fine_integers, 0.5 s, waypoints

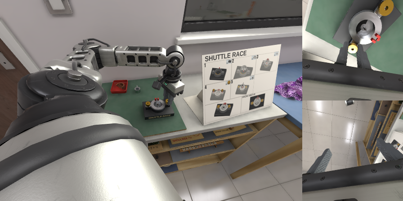R 318 -125 372, 0 0 -100, 0 100 0, 110. L 368 331 72, 0 0 -100, 6 100 0, 21. Base. Head 55 45. Camera 87 67 446, 41 58 -70, 82 -57 0
31761,-12522,37192,3,31412,29,11000,36836,33133,7189,923,31398,56,2071,0,0,0,9582,7789

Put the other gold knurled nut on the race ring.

31717,-12505,37199,4,31411,28,11000,36780,33110,7180,5556,30932,55,0,-15,-5,-1,9575,7787
